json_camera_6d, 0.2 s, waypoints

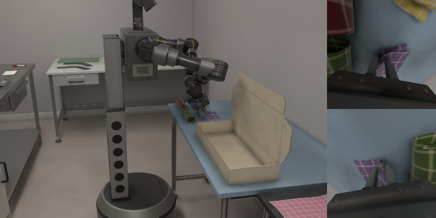R 257 38 2102, 31 81 50, -93 37 -3, 22. L 244 11 2181, 36 91 20, 93 -37 3, 21. Base. Camera 776, -1 -94 -34
{"right": {"position": [0.257, 0.038, 2.102], "rotation": [0.208, 0.460, -0.863, -0.929, 0.370, -0.026], "gripper": 0.022}, "left": {"position": [0.244, 0.011, 2.181], "rotation": [-0.101, -0.179, 0.979, 0.929, -0.368, 0.028], "gripper": 0.021}, "base": [0.000, 0.000, 0.000]}

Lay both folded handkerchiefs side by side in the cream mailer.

{"right": {"position": [0.250, 0.034, 2.098], "rotation": [0.198, 0.461, -0.865, -0.951, 0.305, -0.055], "gripper": 0.026}, "left": {"position": [0.236, 0.006, 2.179], "rotation": [-0.113, -0.183, 0.977, 0.953, -0.299, 0.054], "gripper": 0.026}, "base": [0.000, 0.000, 0.000]}
